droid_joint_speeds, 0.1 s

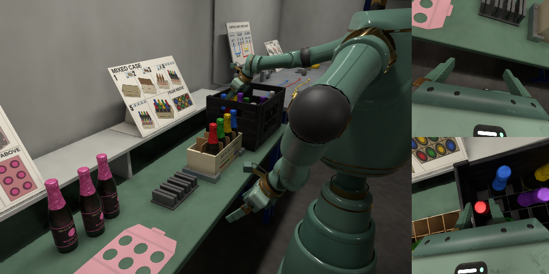R joints 71 37 -79 98 67 -88 -89, 581 -180 235, 55 -2 -83, -3 -100 0, 38. L joints 53 82 -122 127 -15 -58 -49, 280 369 84, 64 0 -77, 0 -100 1, 110. Torso joints 402. Base. Camera 41 994 610, 45 -79 -41, -87 -50 1

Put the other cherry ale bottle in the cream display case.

[0.01, -0.01, 0.00, 0.00, 0.01, -0.05, 0.06, 1.00, 0.00, 0.00, 0.00, 0.00, 0.00, 0.00, 0.00, 0.00, 0.000, 0.000, 0.000, 0.00]
